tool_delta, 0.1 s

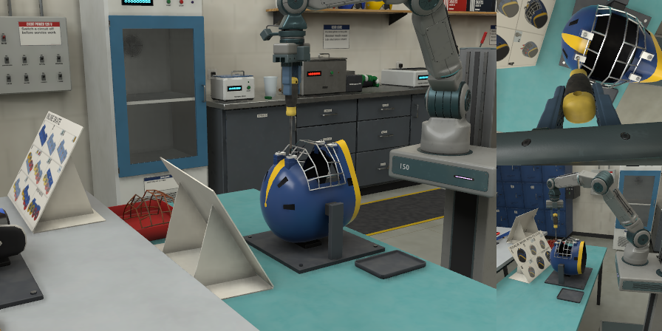R 113 130 1490, 0 100 0, 59 0 80, 31. Base. Camera 1331, 0 22 98, 100 1 0

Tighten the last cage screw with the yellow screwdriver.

R502500500500500442490 B500500500
